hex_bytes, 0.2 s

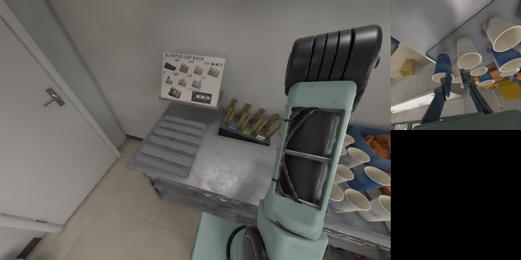R 530 510 291, 46 78 -42, 62 6 78, 27. Base. Head 17 47. Camera 1570, 0 73 68, 100 0 0

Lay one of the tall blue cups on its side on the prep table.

5F57418BC8635D58EECDE800800800800800
